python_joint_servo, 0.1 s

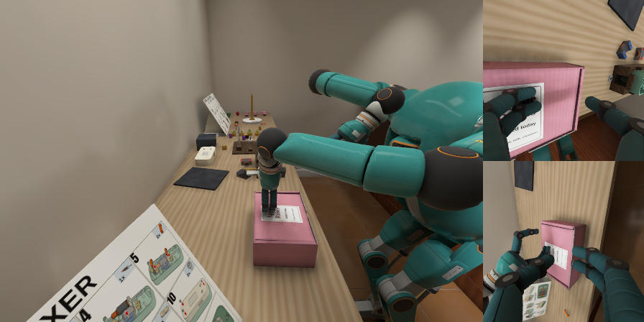R joints 127 23 -77 114 -113 99 110, 419 108 199, 64 5 -77, -76 -11 -64, 26, tips 0 -22 145, 12 21 147, -12 21 147. L joints 96 61 -67 79 -68 72 -54, 592 142 109, 1 -49 -87, 1 -87 49, 64, tips 0 39 137, 12 -46 138, -12 -39 139. Torso joints 418. Base. Camera 620 730 479, 8 -91 -40, -100 -7 -3
right.servo_j([2.209, 0.404, -1.338, 1.992, -1.981, 1.719, 1.919])
right.gripper.move(0.026)
right.move_thumb(0.000, -0.022, 0.145)
right.move_index(0.012, 0.021, 0.147)
right.move_middle(-0.012, 0.021, 0.147)
left.servo_j([1.671, 1.065, -1.165, 1.376, -1.184, 1.250, -0.938])
left.gripper.move(0.064)
left.move_thumb(0.000, 0.039, 0.137)
left.move_index(0.012, -0.046, 0.138)
left.move_middle(-0.012, -0.039, 0.139)
torso.move(0.418)
base.move(0.000, 0.000, 0.000)

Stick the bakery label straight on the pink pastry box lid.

right.servo_j([2.210, 0.404, -1.337, 1.991, -1.980, 1.720, 1.918])
right.gripper.move(0.027)
right.move_middle(-0.012, 0.021, 0.146)
left.servo_j([1.650, 1.089, -1.161, 1.442, -1.179, 1.227, -0.910])
left.move_index(0.012, -0.046, 0.140)
